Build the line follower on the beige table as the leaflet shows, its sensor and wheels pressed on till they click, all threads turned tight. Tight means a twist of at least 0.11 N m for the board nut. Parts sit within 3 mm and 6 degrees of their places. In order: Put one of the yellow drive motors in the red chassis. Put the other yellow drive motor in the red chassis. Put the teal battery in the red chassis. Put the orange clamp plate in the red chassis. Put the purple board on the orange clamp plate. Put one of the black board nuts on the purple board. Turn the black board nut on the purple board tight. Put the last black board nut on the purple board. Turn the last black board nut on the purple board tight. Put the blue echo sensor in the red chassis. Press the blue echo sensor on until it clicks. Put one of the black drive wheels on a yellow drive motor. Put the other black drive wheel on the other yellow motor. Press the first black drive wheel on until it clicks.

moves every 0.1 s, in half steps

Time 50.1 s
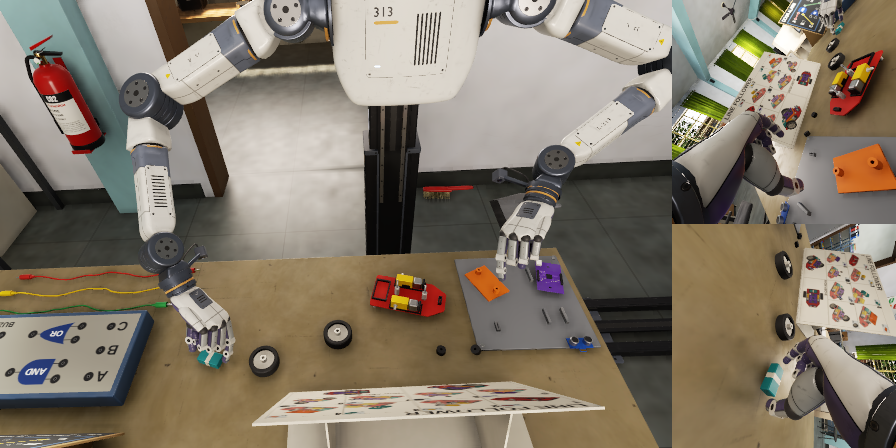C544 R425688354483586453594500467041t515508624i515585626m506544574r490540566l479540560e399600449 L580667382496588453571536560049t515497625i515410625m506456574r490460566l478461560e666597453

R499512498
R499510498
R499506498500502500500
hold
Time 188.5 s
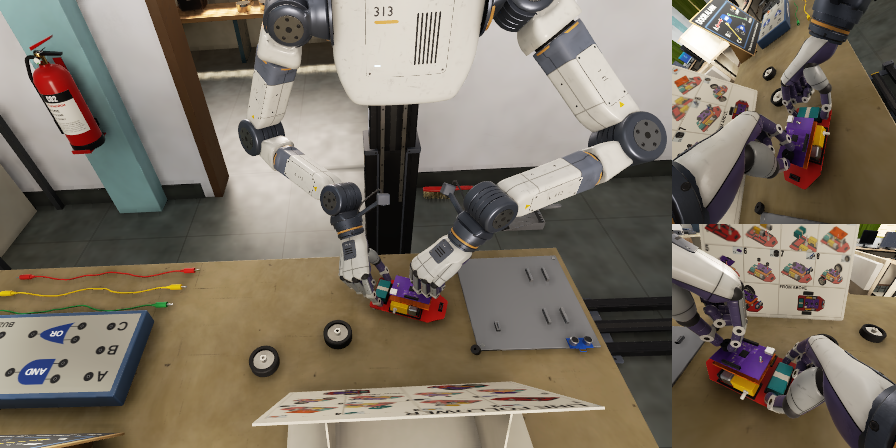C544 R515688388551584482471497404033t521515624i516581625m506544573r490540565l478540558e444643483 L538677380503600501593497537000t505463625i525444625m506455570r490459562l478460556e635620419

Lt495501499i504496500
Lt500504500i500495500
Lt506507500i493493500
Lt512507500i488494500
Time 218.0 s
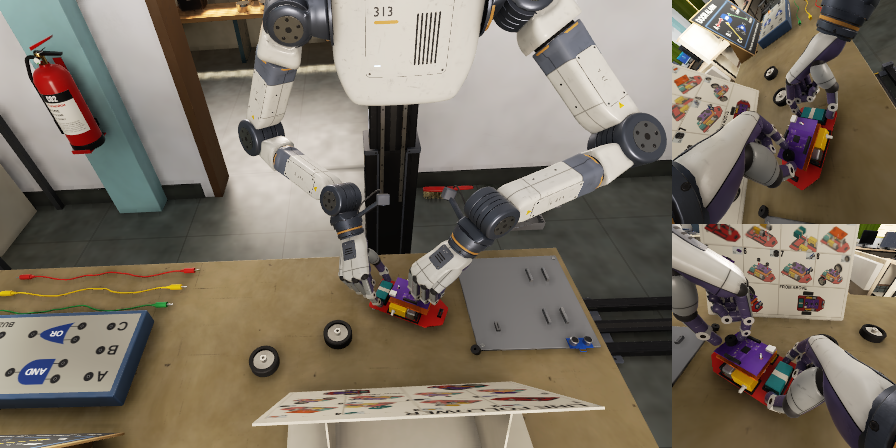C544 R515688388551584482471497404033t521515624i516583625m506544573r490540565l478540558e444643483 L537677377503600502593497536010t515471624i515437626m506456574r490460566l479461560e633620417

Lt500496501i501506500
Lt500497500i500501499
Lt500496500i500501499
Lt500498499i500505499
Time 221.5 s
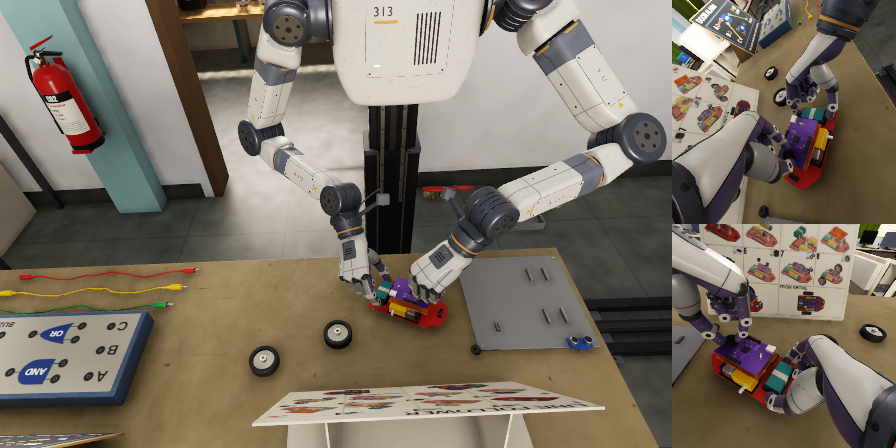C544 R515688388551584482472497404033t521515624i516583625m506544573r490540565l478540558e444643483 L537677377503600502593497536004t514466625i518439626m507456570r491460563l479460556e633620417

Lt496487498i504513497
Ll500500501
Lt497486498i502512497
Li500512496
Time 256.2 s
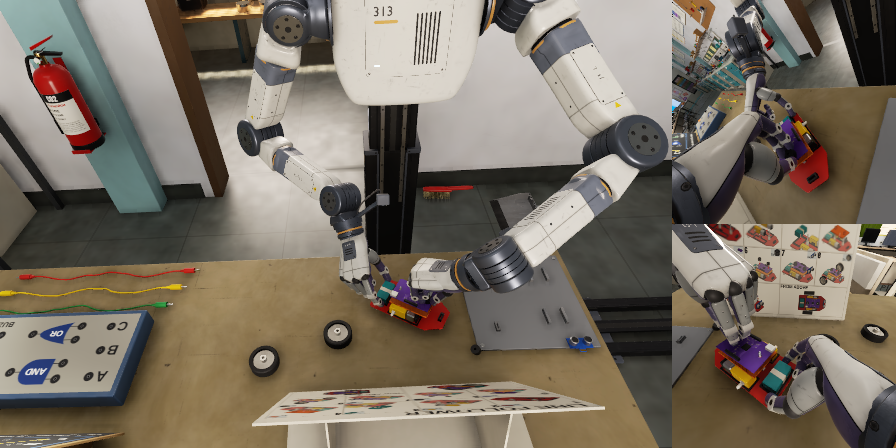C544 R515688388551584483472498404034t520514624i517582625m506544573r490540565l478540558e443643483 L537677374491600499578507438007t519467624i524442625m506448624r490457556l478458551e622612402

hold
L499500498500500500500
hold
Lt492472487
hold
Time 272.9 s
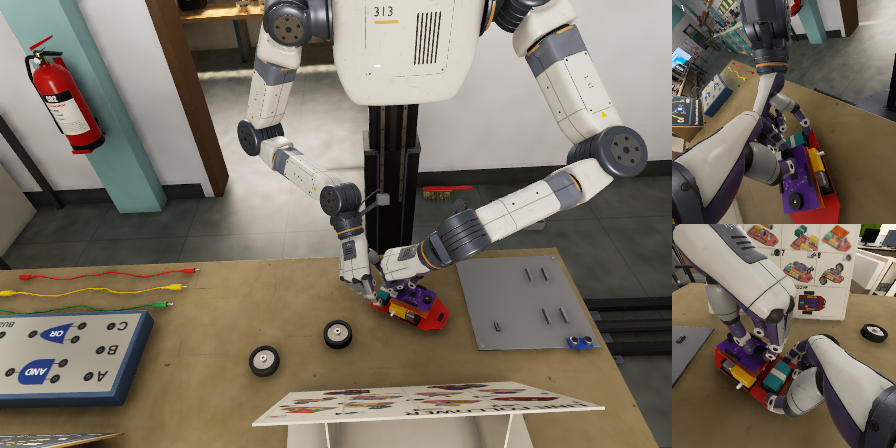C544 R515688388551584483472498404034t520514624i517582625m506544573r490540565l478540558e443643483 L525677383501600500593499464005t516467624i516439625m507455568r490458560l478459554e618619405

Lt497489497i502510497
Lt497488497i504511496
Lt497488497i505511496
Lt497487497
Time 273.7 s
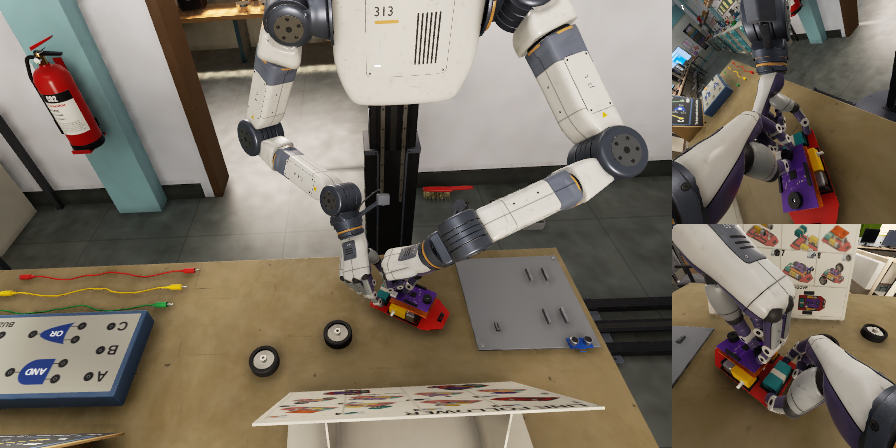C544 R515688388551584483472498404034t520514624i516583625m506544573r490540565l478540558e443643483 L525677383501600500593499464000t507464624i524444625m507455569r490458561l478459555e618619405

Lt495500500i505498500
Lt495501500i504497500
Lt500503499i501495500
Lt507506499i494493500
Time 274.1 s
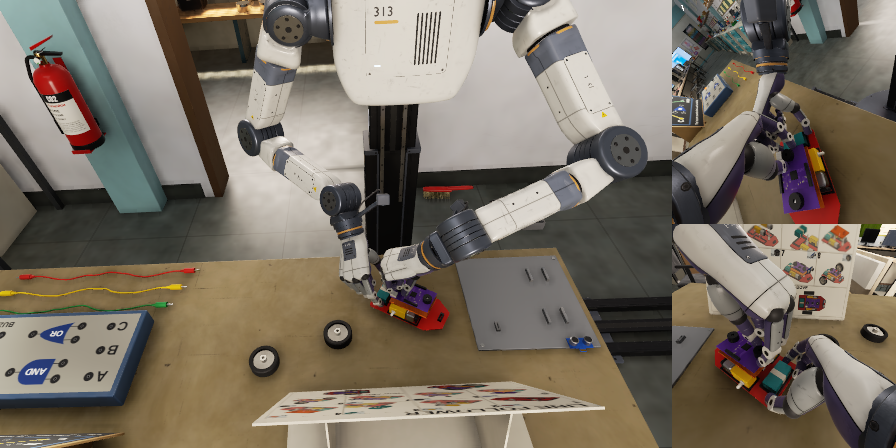C544 R515688388551584483472498404034t520514624i516582625m506544573r490540565l478540558e443643483 L524677383501600500593499464002t502465624i528441625m507455569r490458561l478459555e618619405

Lt512507500i488493500
Lt513505500i488496500
Lt508499500i493502500
Lt504492499i498508499
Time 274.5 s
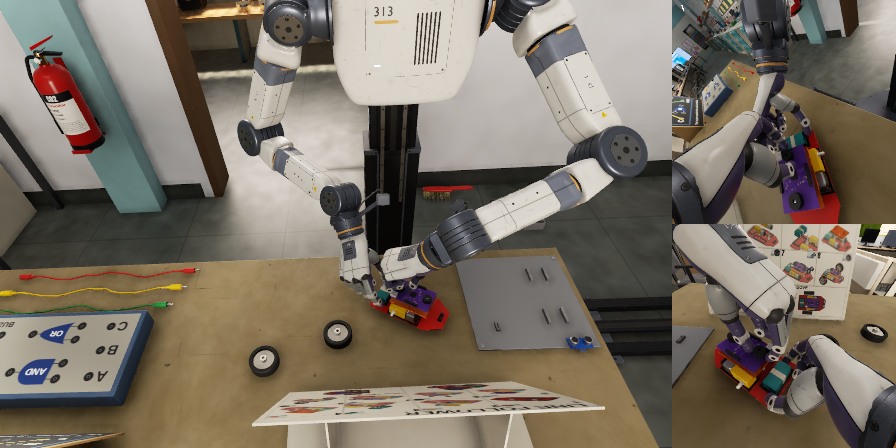C544 R515688388551584483472498404034t520514624i516582625m506544573r490540565l478540558e443643483 L524677383501600500593499464011t516471624i516435625m507455569r490458561l478459555e618619405

Lt501488498i501513498
Lt498489497i501512497
Li502511497
Lt498489497
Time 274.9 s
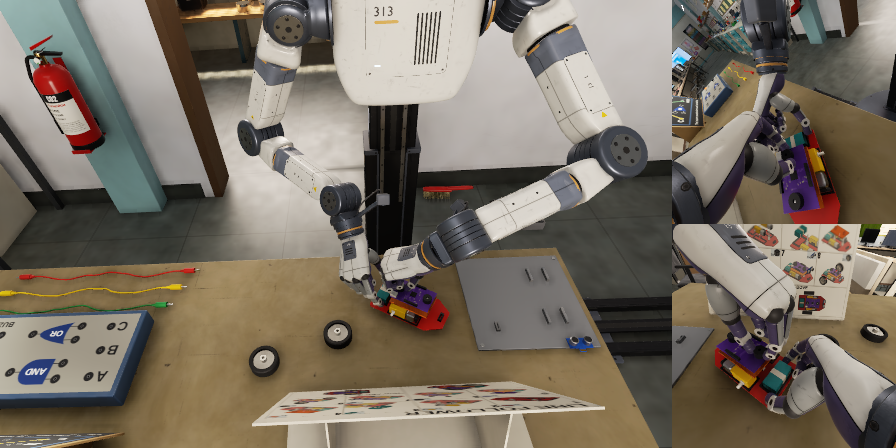C544 R515688388551584483472498404034t520514624i516582625m506544573r490540565l478540558e443643483 L525677383501600500593499464005t515467624i515439625m507455569r490458561l478459555e618619405

Lt498489497i504511496
Lt497488497
Lt497487497i504511496
Lt498486498i503511497
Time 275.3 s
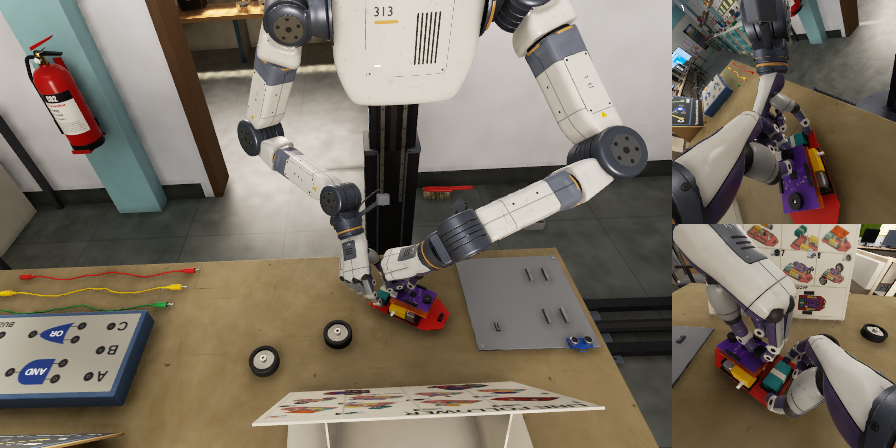C544 R515688388551584483472498404034t520514624i516582625m506544573r490540565l478540558e443643483 L525677383501600500593499464004t511467624i520441625m507455569r490458561l478459555e618619405

Lt499486497i503512497
Lt500486497
Lt497496499i503502500
Lt496499500i504499500
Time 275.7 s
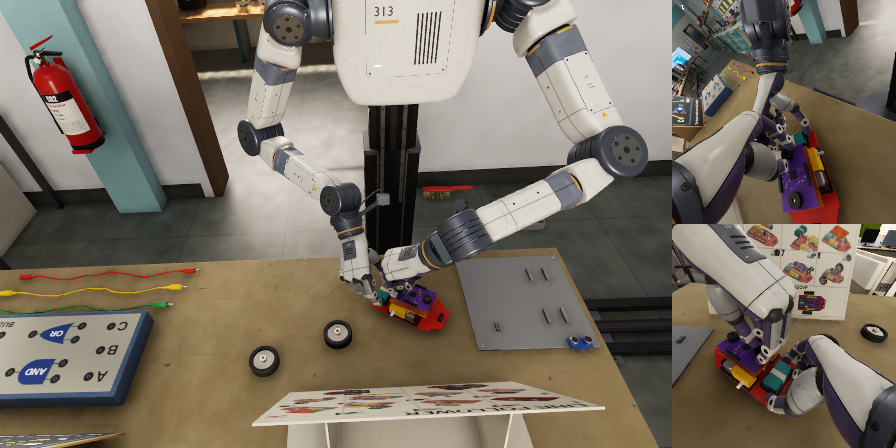C544 R515688388551584483472498404034t520514624i516582625m506544573r490540565l478540558e443643483 L525677383501600500593499464000t506464624i525444625m507455569r490458561l478459555e618619405

Lt495501500i504497500
Lt498502500i502496500
Lt503505500i496494500
Lt510506500i490493500
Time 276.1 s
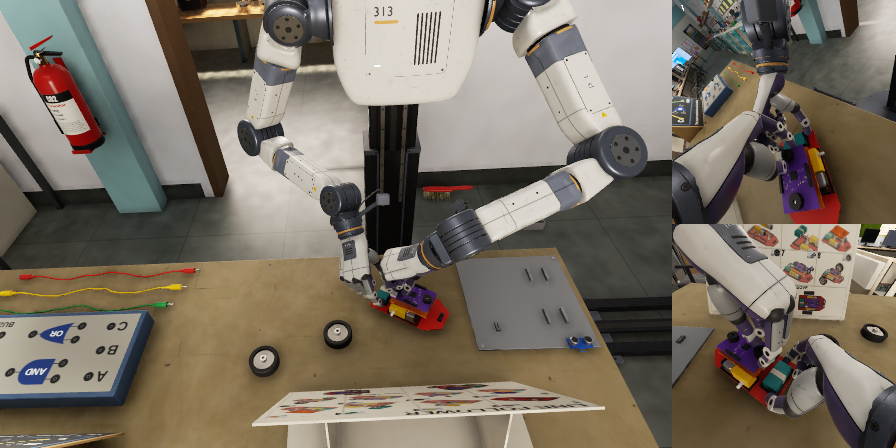C544 R515688388551584483472498404034t520514624i516582625m506544573r490540565l478540558e443643483 L524677383501600500593499464004t503466624i528440625m507455569r490458561l478459555e618619405

Lt513505500i487495500
Lt511501499i491499500
Lt506496498i496505499
Lt502490498i500511498
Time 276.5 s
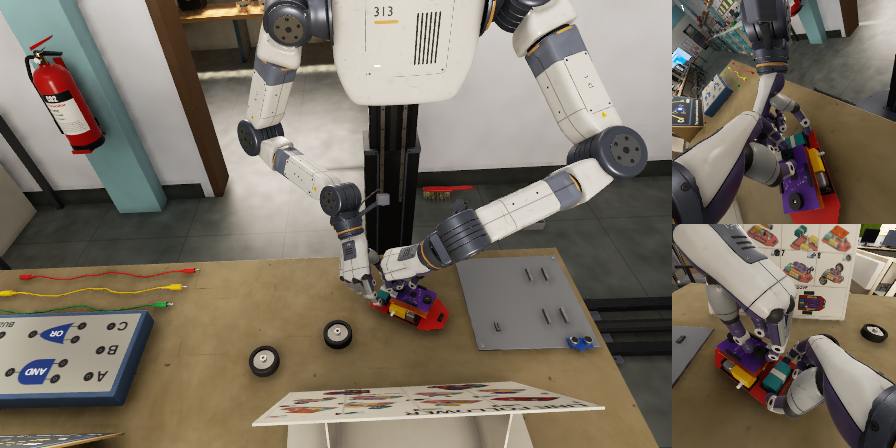C544 R515688388551584483472498404034t520514624i516582625m506544573r490540565l478540558e443643483 L524677383501600500593499464009t516469623i515436625m507455569r490458561l478459555e618619405

Lt501488498i502513498
Lt498489498i502511498
Li502510497
Lt497489497i503510496
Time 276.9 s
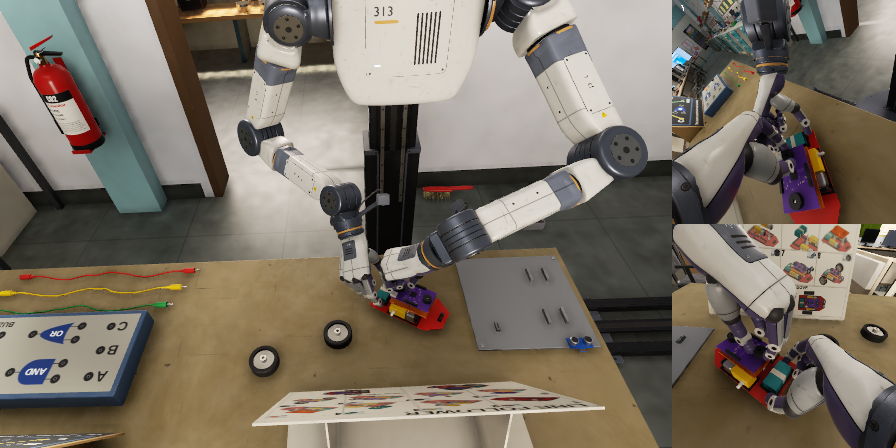C544 R515688388551584483472498404034t520514624i516582625m506544573r490540565l478540558e443643483 L525677383501600500593499464005t516467624i516440626m507455569r490458561l478459555e618619405

Lt497488497i504511496
Lt497487497
Lt497487497i503511497
Lt498486497i502512497
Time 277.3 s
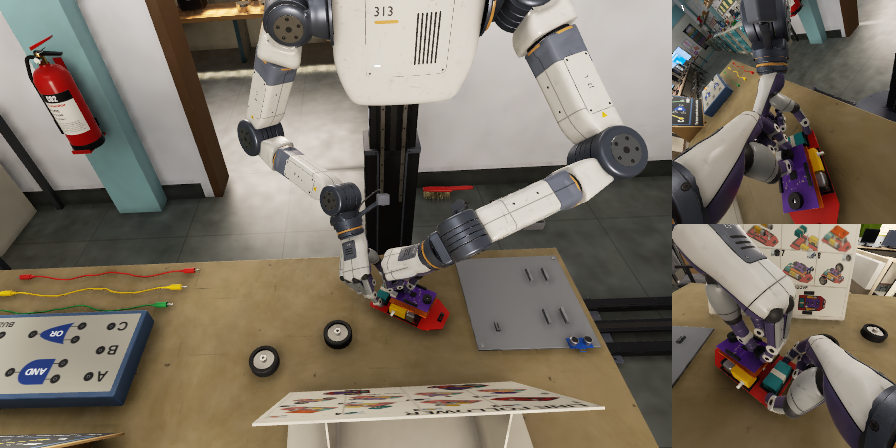C544 R515688388551584483472498404034t520514624i516582625m506544573r490540565l478540558e443643483 L525677383501600500593499464003t510466624i521441625m507455569r490458561l478459555e618619405

Li502512497
Lt501487498
Lt497498500i503500500
Lt495501500i504497500
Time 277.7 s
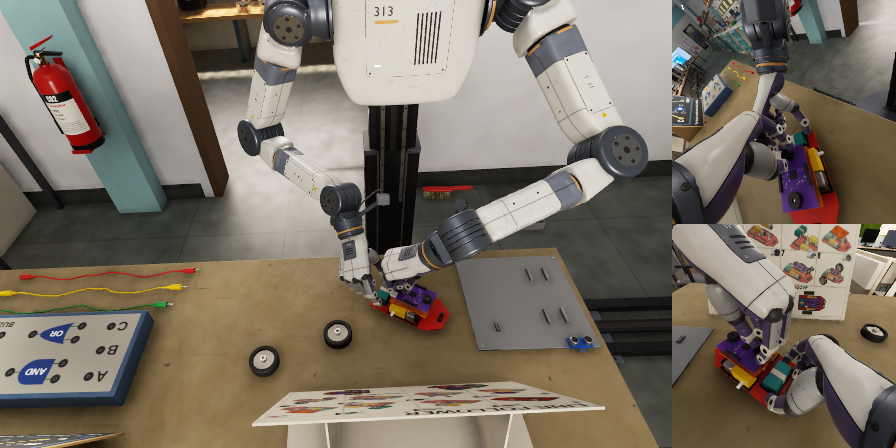C544 R515688388551584483472498404034t520514624i516583625m506544573r490540565l478540558e443643483 L525677383501600500593499464000t505464624i526445625m507455569r490458561l478459555e618619405

Li503496500
Lt501504499i499494500
Lt508506500i493493500
Lt513507500i488494500
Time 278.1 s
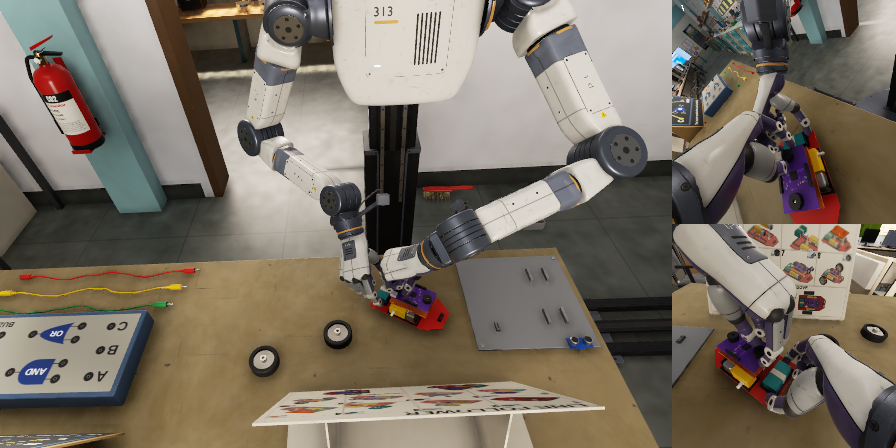C544 R515688388551584483472498404034t520514624i516582625m506544573r490540565l478540558e443643483 L524677383501600500593499464005t505467624i526438625m507455569r490458561l478459555e618619405

Lt512503500i489497500
Lt508498499i494502499
Lt503491498i499509498
Lt501488498i501513498
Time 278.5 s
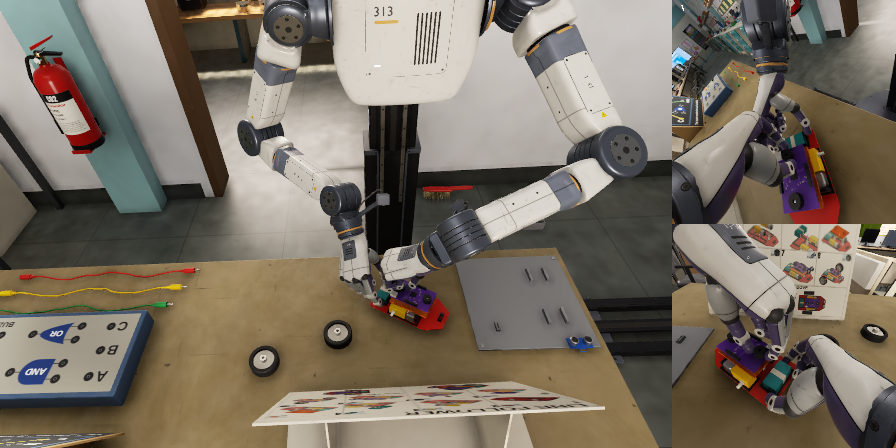C544 R515688388551584483472498404034t520514624i516582625m506544573r490540565l478540558e443643483 L524677383501600500593499464009t516469624i515436625m507455569r490458561l478459555e618619405

Lt498489498
Li502510498
Lt498489497i503510497
Lt498489497
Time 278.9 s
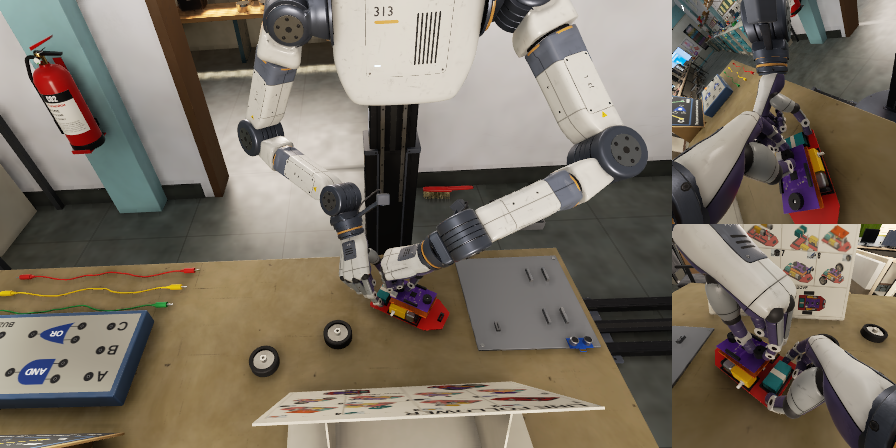C544 R515688388551584483472498404034t520514624i516582625m506544573r490540565l478540558e443643483 L525677383501600500593499464005t515467624i516440626m507455569r490458561l478459555e618619405

Lt497488497i504511496
Lt497487497i504511496
Lt498486497i504512496
Lt499486497i502511497
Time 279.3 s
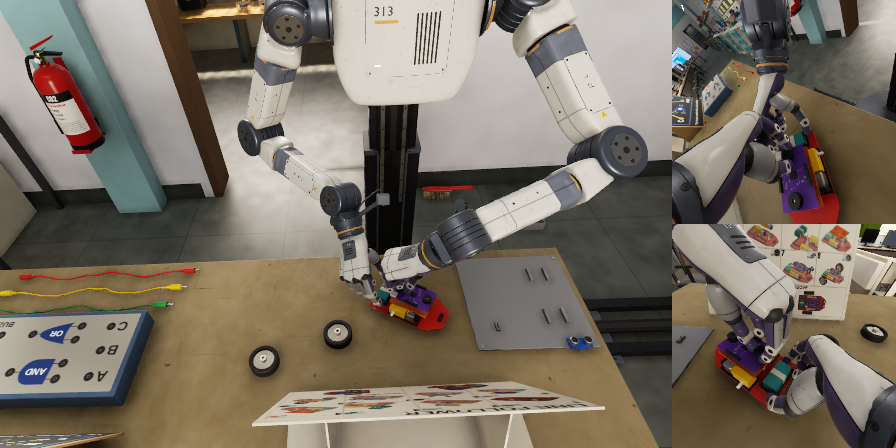C544 R515688388551584483472498404034t520514624i516583625m506544573r490540565l478540558e443643483 L525677383501600500593499464002t509466624i523442625m507455569r490458561l478459555e618619405

Li500511497
Lt497497499i502501500
Lt495499500i504498500
Lt495501500i504497500
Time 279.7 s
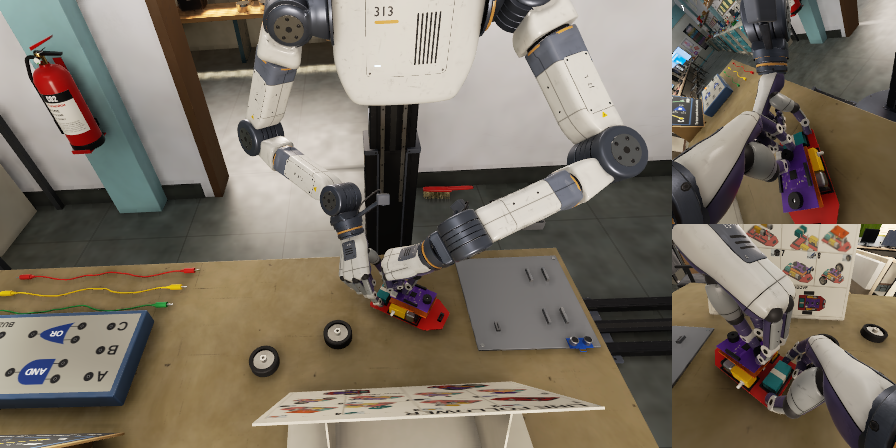C544 R515688388551584483472498404034t520514624i516582625m506544573r490540565l478540558e443643483 L525677383501600500593499464000t505464624i526444625m507455569r490458561l478459555e618619405

Lt498502500i501495500
Lt505505500i495494500
Lt511507500i489493500
Lt514505500i488495500
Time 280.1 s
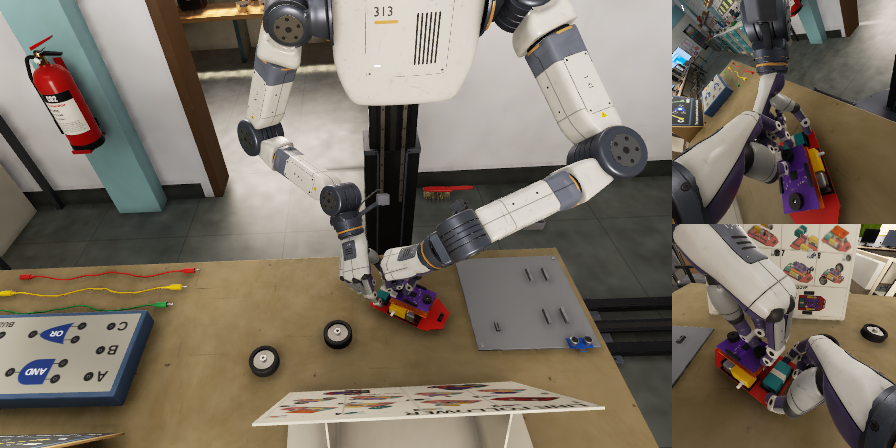C544 R515688388551584483472498404034t520514624i516582625m506544573r490540565l478540558e443643483 L524677383501600500593499464008t507468624i523437625m507455569r490458561l478459555e618619405

Lt510501499i492500500
Lt505494498i497507499
Lt501489498i500512498
Lt500488498i501512498
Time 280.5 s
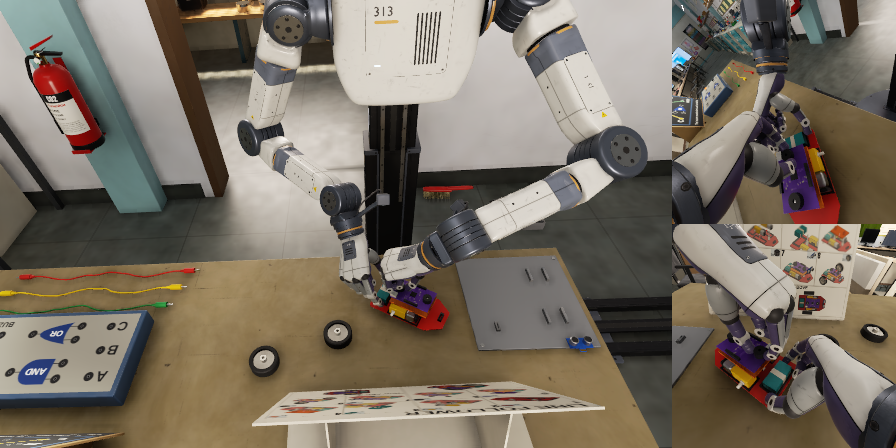C544 R515688388551584483472498404034t520514624i516582625m506544573r490540565l478540558e443643483 L525677383501600500593499464006t517468623i515439625m507455569r490458561l478459555e618619405

Lt498489498i502511497
Lt497489497
Li503511497
Lt497488497i504511497
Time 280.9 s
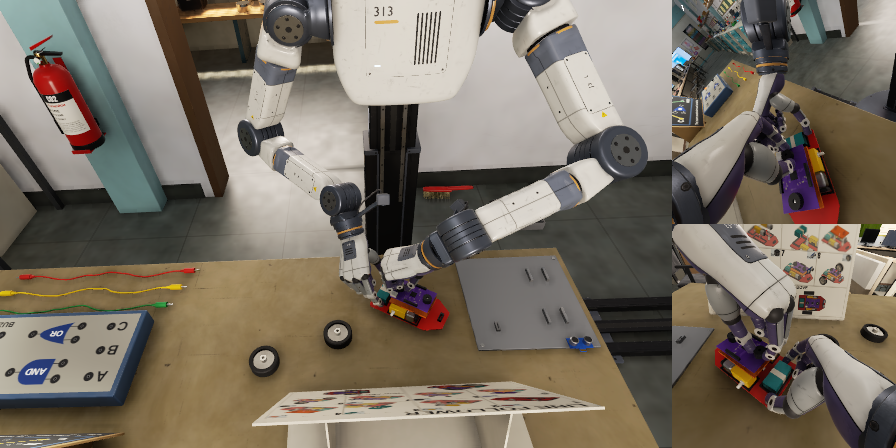C544 R515688388551584483472498404034t520514624i516582625m506544573r490540565l478540558e443643483 L525677383501600500593499464005t514467624i517440625m507455569r490458561l478459555e618619405

Lt497487497i505511497
Lt497487497i504512496
Lt498486497i502512496
hold
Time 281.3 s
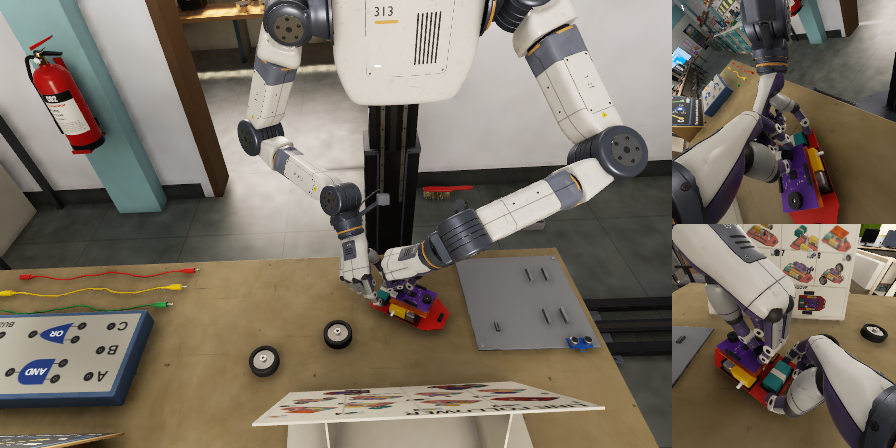C544 R515688388551584483472498404034t520514624i516582625m506544573r490540565l478540558e443643483 L525677383501600500593499464001t508465624i524443625m507455569r490458561l478459555e618619405

Lt501487498i499511497
Lt496498500i504500500
Lt495500500i506497500
Lt497502499i504496500
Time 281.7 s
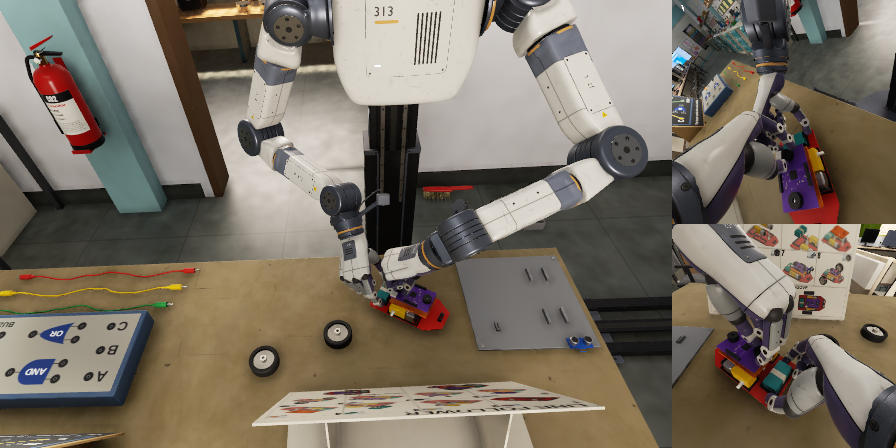C544 R515688388551584483472498404034t520514624i516582625m506544573r490540565l478540558e443643483 L525677383501600500593499464000t503464624i528443625m507455569r490458561l478459555e618619405

Lt502505499i498494500
Lt509507500i491493500
Lt513506500i487494500
Lt511502500i490498500
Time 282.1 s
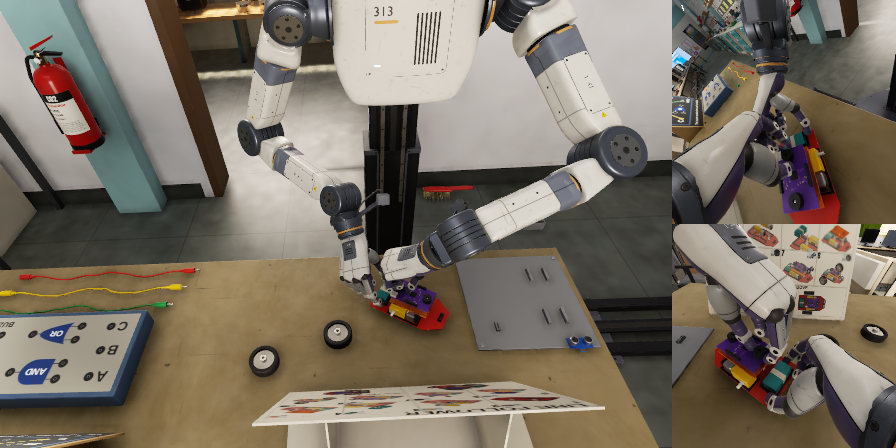C544 R515688388551584483472498404034t520514624i516582625m506544573r490540565l478540558e443643483 L524677383501600500593499464011t513471624i518435625m507455569r490458561l478459555e618619405

Lt507496499i495504499
Lt503490498i500510498
Lt501487498i501513498
Lt498489498i501511498
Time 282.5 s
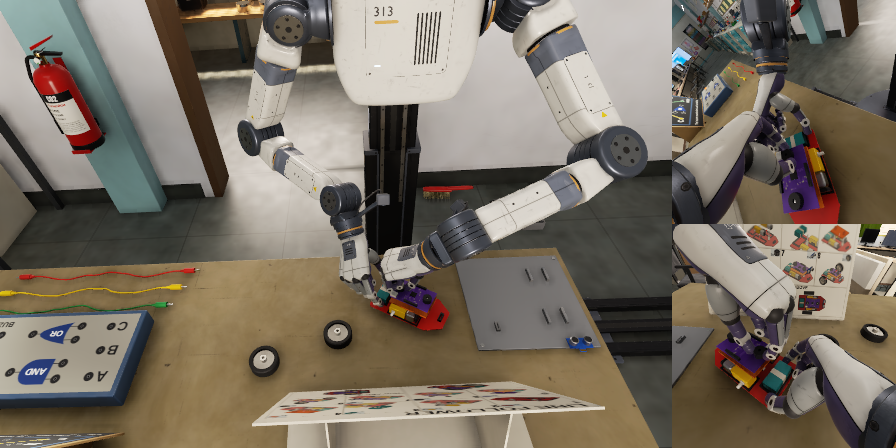C544 R515688388551584483472498404034t520514624i516582625m506544573r490540565l478540558e443643483 L525677383501600500593499464005t517467624i516439625m507455569r490458561l478459555e618619405

Li502510497
Lt497489497i503510497
Lt497488497i504511497
Li504511497
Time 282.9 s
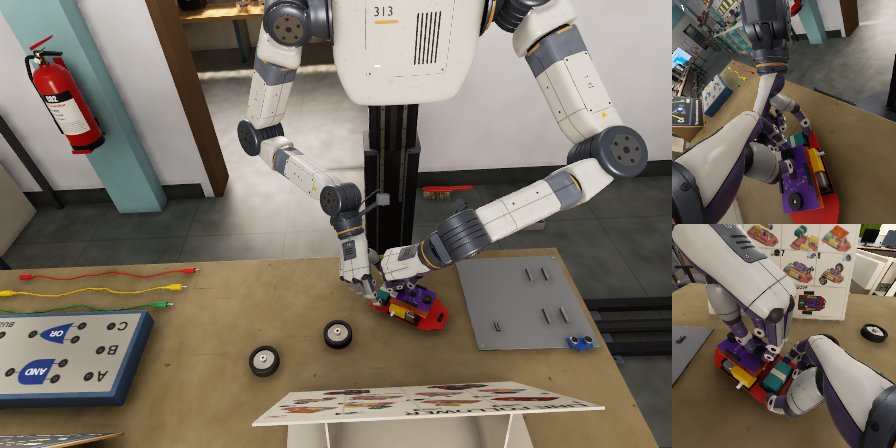C544 R515688388551584483472498404034t520514624i516582625m506544573r490540565l478540558e443643483 L525677383501600500593499464005t513467624i519440626m507455569r490458561l478459555e618619405

Lt497487497
Lt498486497i502512496
Lt499486497i501511496
Li501511496
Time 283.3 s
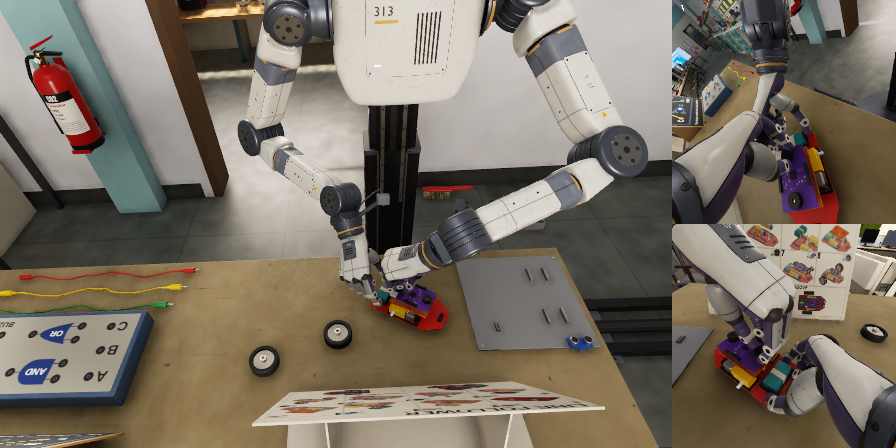C544 R515688388551584483472498404034t520514624i516583625m506544573r490540565l478540558e443643483 L525677383501600500593499464000t507464624i524443625m507455569r490458561l478459555e618619405

Lt496497499i503501500
Lt495500499i505498500
Lt495501500
Lt500503500i500495500
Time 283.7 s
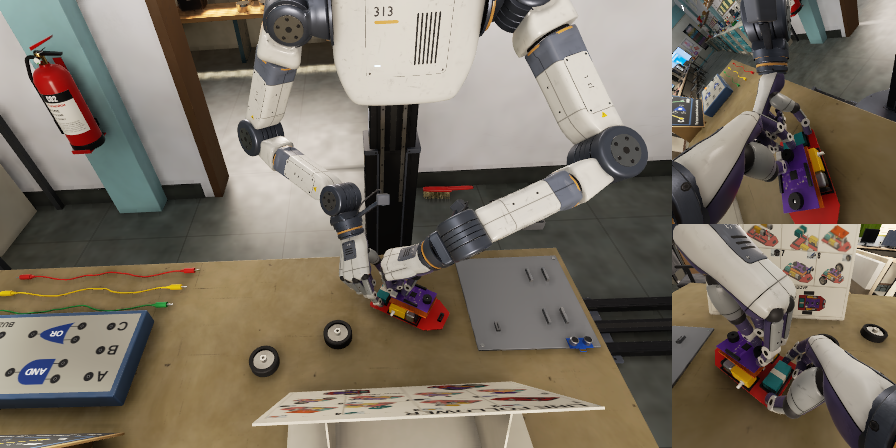C544 R515688388551584483472498404034t520514624i516582625m506544573r490540565l478540558e443643483 L524677383501600500593499464001t502465624i529442625m507455569r490458561l478459555e618619405

Lt507506500i494493500
Lt512507500i488493500
Lt513505500i489496500
Lt508499500i493501500
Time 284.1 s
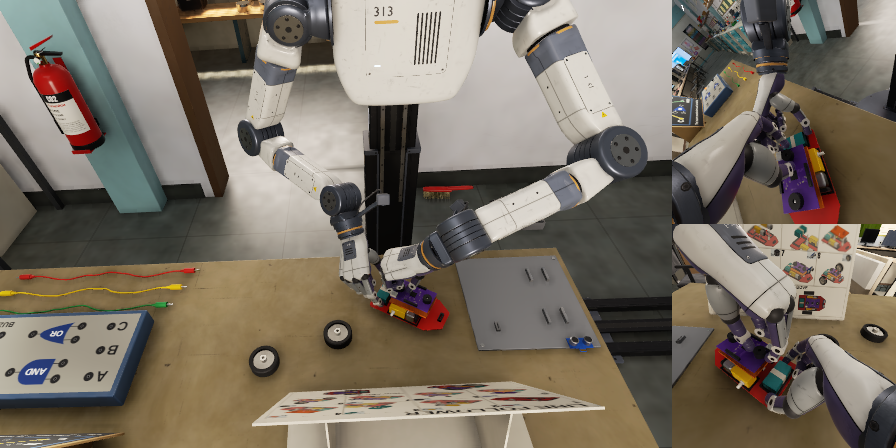C544 R515688388551584483472498404034t520514624i516582625m506544573r490540565l478540558e443643483 L524677383501600500593499464011t515471624i517435625m507455569r490458561l478459555e618619405

Lt504492499i498508499
Lt501488498i501513498
Lt498489497i501512497
hold
Lt498489497i503510497
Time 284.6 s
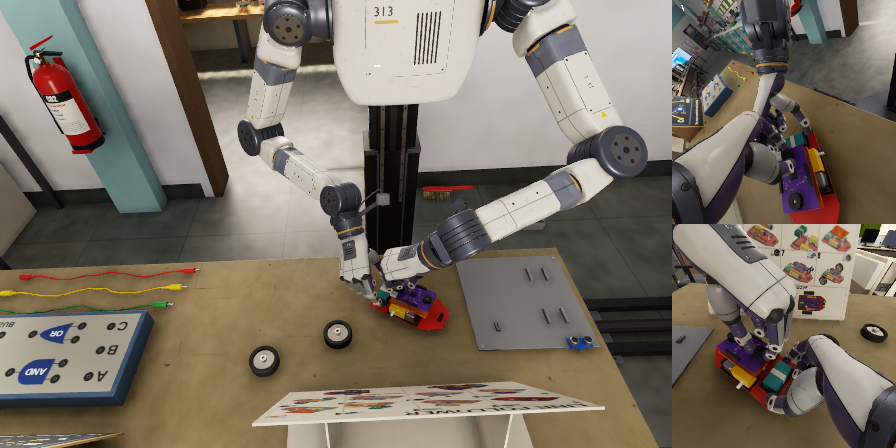C544 R515688388551584483472498404034t520514624i516582625m506544573r490540565l478540558e443643483 L525677383501600500593499464005t515467624i516440625m507455569r490458561l478459555e618619405

Lt498489497
Lt497488497i504511497
Lt497487497i503511497
Li503512496
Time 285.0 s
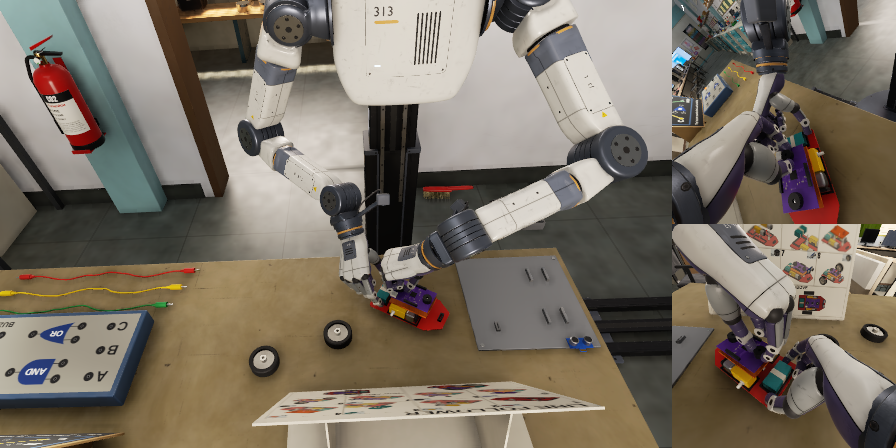C544 R515688388551584483472498404034t520514624i516583625m506544573r490540565l478540558e443643483 L525677383501600500593499464004t512467624i520441625m507455569r490458561l478459555e618619405

Lt499486497i503512496
hold
Lt496496500i503502500
Lt495499500i503499501
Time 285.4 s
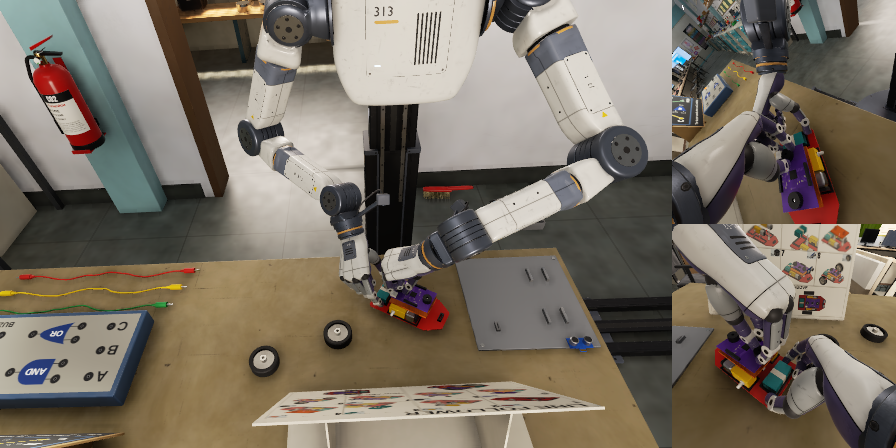C544 R515688388551584483472498404034t520514624i516582625m506544573r490540565l478540558e443643483 L525677383501600500593499464000t506464624i526444625m507455569r490458561l478459555e618619405

Lt494500500i504497501
Lt498502499i502496500
Lt504505500i496494500
Lt511507500i490493500
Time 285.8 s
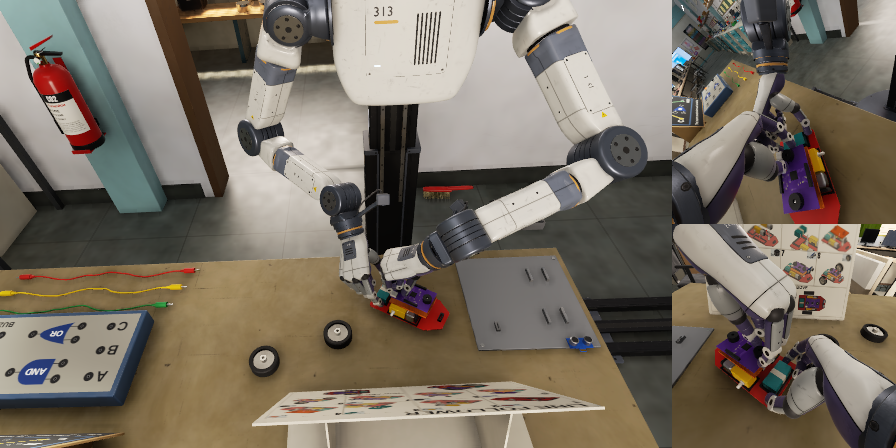C544 R515688388551584483472498404034t520514624i516582625m506544573r490540565l478540558e443643483 L524677383501600500593499464004t503466624i528440625m507455569r490458561l478459555e618619405

Lt513506500i487495500
Lt510501499i491499499
Lt505495499i496505499
Lt502489498i500511498
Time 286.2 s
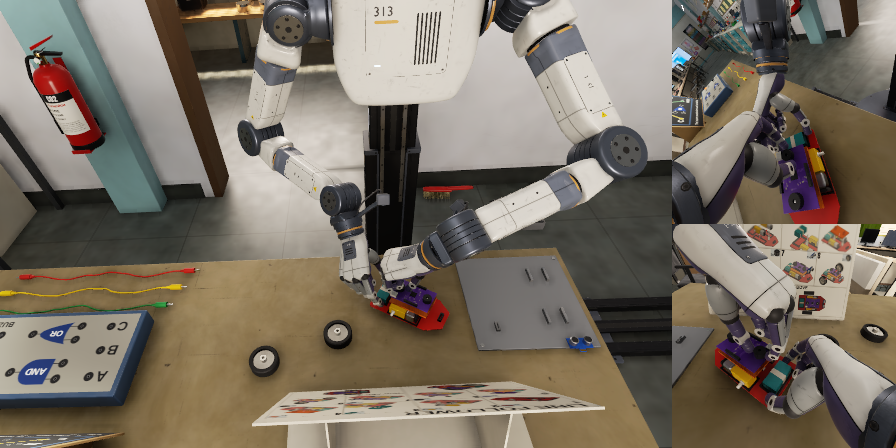C544 R515688388551584483472498404034t520514624i516582625m506544573r490540565l478540558e443643483 L524677383501600500593499464009t516469624i515436625m507455569r490458561l478459555e618619405

Lt501488498i502513498
Lt499489497i502511497
Lt498490497
Lt498489497i503511496
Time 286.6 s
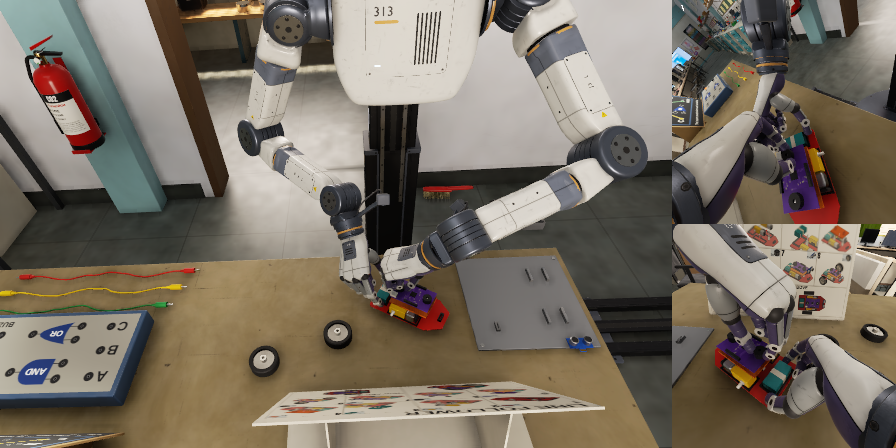C544 R515688388551584483472498404034t520514624i516582625m506544573r490540565l478540558e443643483 L524677383501600500593499464005t515467624i516440625m507455569r490458561l478459555e618619405

Lt497488497i504511496
Lt497488497i504511497
Lt497487497i503511497
Lt499486498i503512497
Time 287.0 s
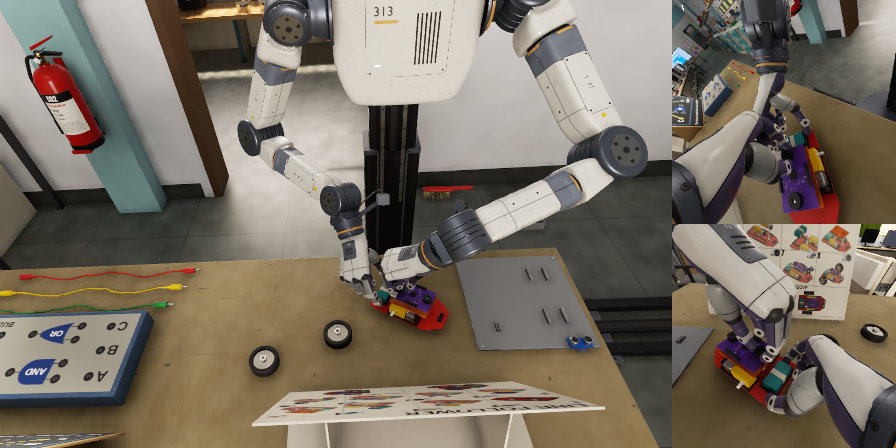C544 R515688388551584483472498404034t520514624i516582625m506544573r490540565l478540558e443643483 L525677383501600500593499464003t510466624i521441625m507455569r490458561l478459555e618619405

Lt500486498
Li500511497
Lt497498499i503500500
Lt495501499i504497500
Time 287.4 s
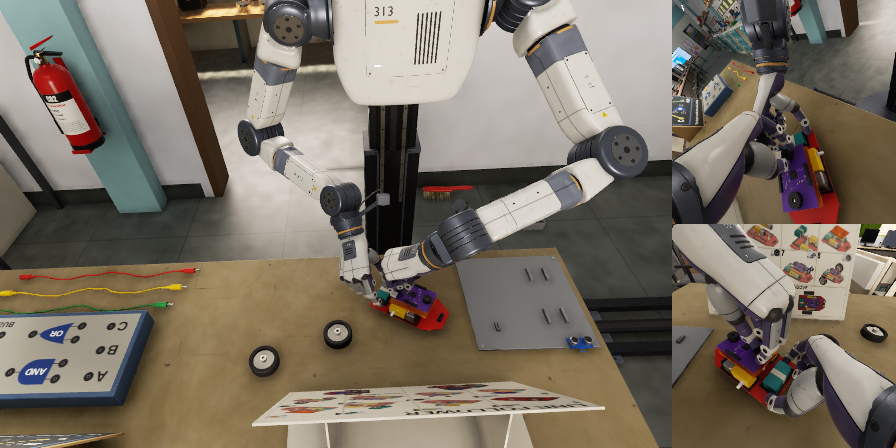C544 R515688388551584483472498404034t520514624i516582625m506544573r490540565l478540558e443643483 L525677383501600500593499464000t505464624i526444625m507455569r490458561l478459555e618619405

Li504496500
Lt501504500i499494500
Lt508506500i493493500
Lt513507500i488494500
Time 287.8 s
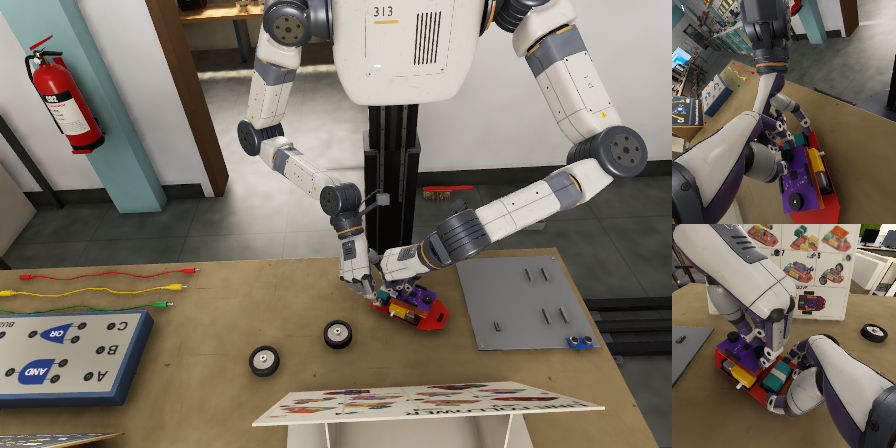C544 R515688388551584483472498404034t520514624i516582625m506544573r490540565l478540558e443643483 L524677383501600500593499464006t505467624i526438625m507455569r490458561l478459555e618619405

Lt512503500i489497500
Lt508498499i494503499
Lt503491498i498509498
Lt501488498i501513498
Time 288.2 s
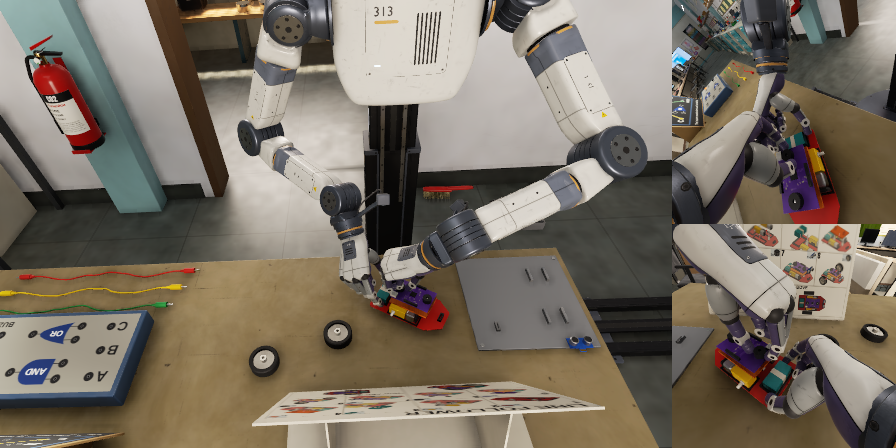C544 R515688388551584483472498404034t520514624i516582625m506544573r490540565l478540558e443643483 L524677383501600500593499464007t517468623i516438625m507455569r490458561l478459555e618619405

Lt498489498i502511498
hold
Lt498490497i502510497
Lt498489497
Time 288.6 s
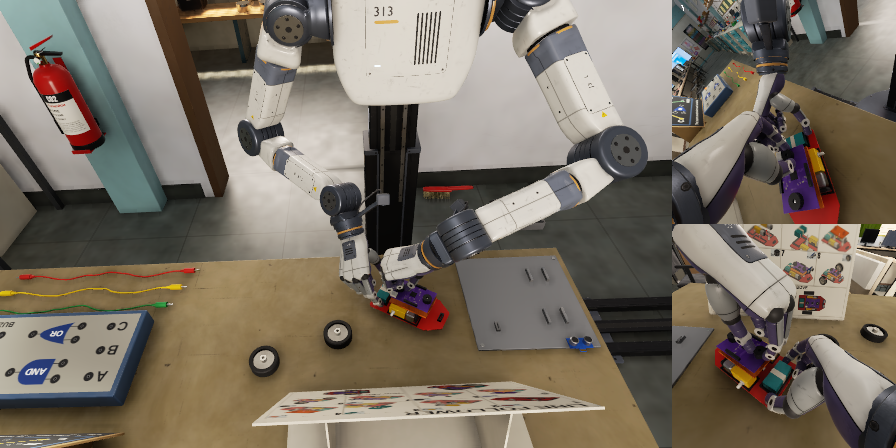C544 R515688388551584483472498404034t520514624i516582625m506544573r490540565l478540558e443643483 L525677383501600500593499464005t515467624i516440625m507455569r490458561l478459555e618619405

Lt498489497i503511497
Lt497488497i503511496
Li503511496
Li502511496
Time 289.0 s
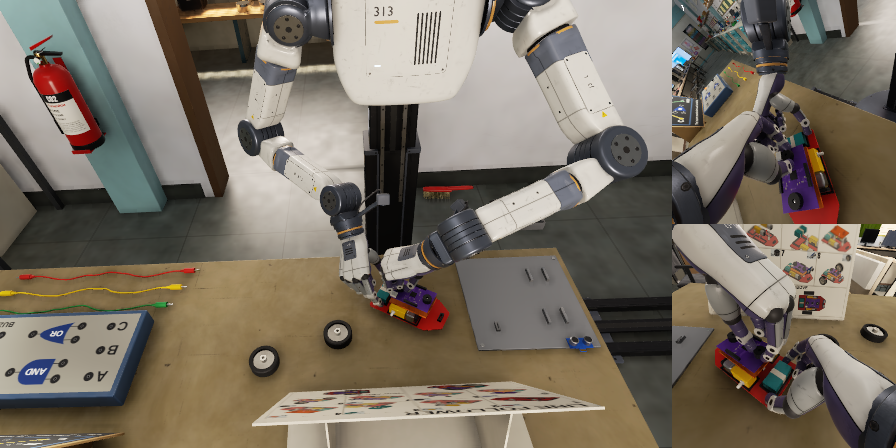C544 R515688388551584483472498404034t520514624i516583625m506544573r490540565l478540558e443643483 L525677383501600500593499464004t512467624i520441625m507455569r490458561l478459555e618619405

hold
Lt498499500i502500500
Lt497502500i502497500
Lt497503500i503495500
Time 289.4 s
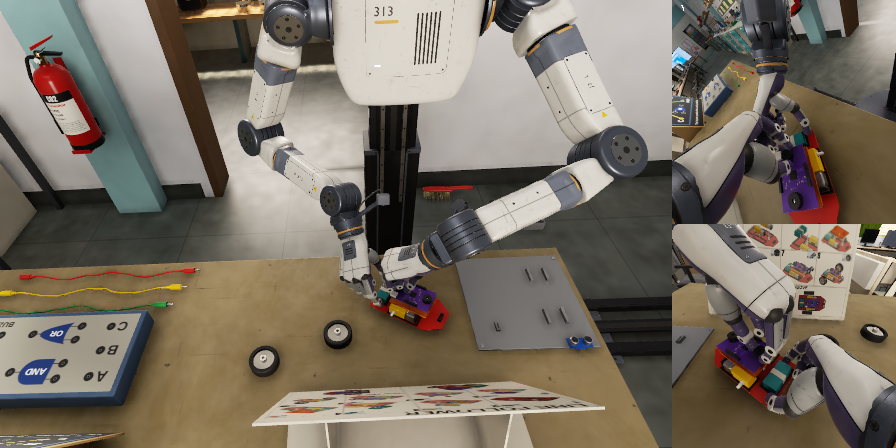C544 R515688388551584483472498404034t520514624i516582625m506544573r490540565l478540558e443643483 L525677383501600500593499464004t510467624i522441625m507455569r490458561l478459555e618619405

Lt499503500i500496500
Lt503503500i496496500
Lt507503500i492497500
Lt509502500i493498500
